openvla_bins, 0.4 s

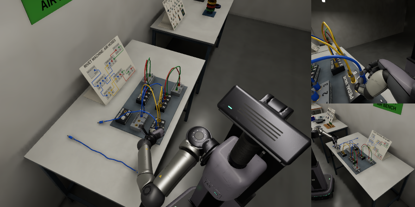R 2 135 1231, -20 -27 94, 98 -14 17, 2, tips 15 29 89, 15 49 91, 6 38 53, -8 37 47. Base. Camera 1118, 4 -65 -76

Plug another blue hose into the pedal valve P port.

124 125 144 140 131 126 0 128 128 128 128 128 128 128 128 128 128 128 128 128 128 128
